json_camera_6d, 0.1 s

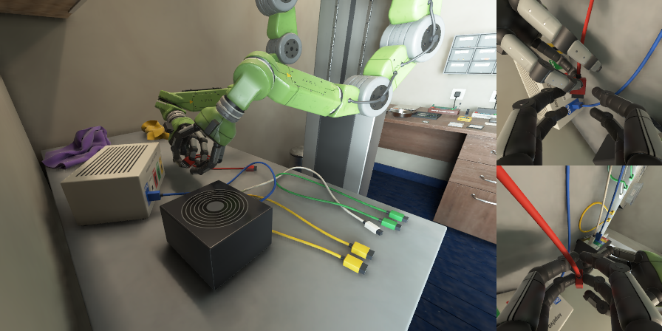R -142 -13 605, 44 74 -50, 60 -66 -44, 0, tips 18 -8 147, 18 8 147, -18 11 144, -18 -12 144. L -144 -13 555, -64 67 37, 74 67 7, 37, tips 18 26 147, 18 -27 147, -18 -25 146, -18 25 146. Base. Camera 325, -2 -91 -41
{"right": {"position": [-0.142, -0.013, 0.605], "rotation": [0.662, 0.108, 0.742, 0.605, -0.661, -0.444], "gripper": 0.000, "thumb": [0.018, -0.008, 0.147], "index": [0.018, 0.008, 0.147], "middle": [-0.018, 0.011, 0.144], "ring": [-0.018, -0.012, 0.144]}, "left": {"position": [-0.144, -0.013, 0.555], "rotation": [0.199, -0.319, 0.926, 0.743, 0.666, 0.070], "gripper": 0.037, "thumb": [0.018, 0.026, 0.147], "index": [0.018, -0.027, 0.147], "middle": [-0.018, -0.025, 0.146], "ring": [-0.018, 0.025, 0.146]}, "base": [0.000, 0.000, 0.000]}

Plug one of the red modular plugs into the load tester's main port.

{"right": {"position": [-0.142, -0.013, 0.605], "rotation": [0.662, 0.108, 0.741, 0.605, -0.661, -0.445], "gripper": 0.000, "thumb": [0.018, -0.008, 0.147], "index": [0.018, 0.008, 0.147], "middle": [-0.018, -0.005, 0.137], "ring": [-0.018, 0.004, 0.137]}, "left": {"position": [-0.142, -0.034, 0.542], "rotation": [0.126, -0.431, 0.893, 0.756, 0.624, 0.195], "gripper": 0.037, "thumb": [0.018, 0.027, 0.146], "index": [0.018, -0.026, 0.147], "middle": [-0.018, -0.025, 0.146], "ring": [-0.018, 0.025, 0.146]}, "base": [0.000, 0.000, 0.000]}
